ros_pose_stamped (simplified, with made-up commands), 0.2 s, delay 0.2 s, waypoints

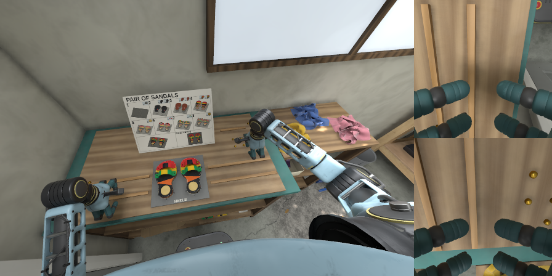R 461 -294 961, 7 -11 -99, 100 -2 7, 21, tips 19 -20 108, 19 18 107, -19 17 108, -19 -19 108. L 342 315 963, 17 0 -98, -98 0 -17, 22, tips 19 19 109, 19 -19 108, -19 -19 109, -19 19 109. Base. Head -10 53. Camera 126 -14 1564, 59 -11 -80, -18 -98 0
right_pose: {position: {x: 0.4612, y: -0.2935, z: 0.9611}, orientation: {x: 0.714, y: 0.697, z: -0.015, w: 0.062}}
right_gripper: {position: 0.0210}
right_thumb: {thumb_x: 0.0187, thumb_y: -0.0197, thumb_z: 0.1081}
right_index: {index_x: 0.0186, index_y: 0.0175, index_z: 0.1074}
right_middle: {middle_x: -0.0186, middle_y: 0.0172, middle_z: 0.1075}
right_ring: {ring_x: -0.0186, ring_y: -0.0187, ring_z: 0.1076}
left_pose: {position: {x: 0.3420, y: 0.3152, z: 0.9628}, orientation: {x: -0.705, y: 0.703, z: -0.062, w: 0.062}}
left_gripper: {position: 0.0221}
left_thumb: {thumb_x: 0.0186, thumb_y: 0.0192, thumb_z: 0.1088}
left_index: {index_x: 0.0186, index_y: -0.0192, index_z: 0.1085}
left_middle: {middle_x: -0.0186, middle_y: -0.0186, middle_z: 0.1088}
left_ring: {ring_x: -0.0186, ring_y: 0.0189, ring_z: 0.1089}
base: {forward: 0.0000, left: 0.0000, turn_left: 0.000}
head: {pan: -0.180, tilt: 0.926}

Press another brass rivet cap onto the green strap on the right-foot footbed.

right_pose: {position: {x: 0.5475, y: -0.2740, z: 0.9167}, orientation: {x: 0.714, y: 0.694, z: -0.061, w: 0.072}}
right_gripper: {position: 0.0218}
right_thumb: {thumb_x: 0.0187, thumb_y: -0.0191, thumb_z: 0.1092}
right_index: {index_x: 0.0186, index_y: 0.0185, index_z: 0.1084}
right_middle: {middle_x: -0.0186, middle_y: 0.0194, middle_z: 0.1088}
right_ring: {ring_x: -0.0186, ring_y: -0.0197, ring_z: 0.1086}
left_pose: {position: {x: 0.3415, y: 0.3148, z: 0.9630}, orientation: {x: -0.706, y: 0.703, z: -0.062, w: 0.061}}
left_gripper: {position: 0.0222}
left_thumb: {thumb_x: 0.0186, thumb_y: 0.0192, thumb_z: 0.1087}
left_index: {index_x: 0.0186, index_y: -0.0192, index_z: 0.1084}
left_middle: {middle_x: -0.0186, middle_y: -0.0181, middle_z: 0.1085}
left_ring: {ring_x: -0.0186, ring_y: 0.0190, ring_z: 0.1088}
base: {forward: 0.0000, left: 0.0000, turn_left: 0.001}
head: {pan: -0.179, tilt: 0.926}
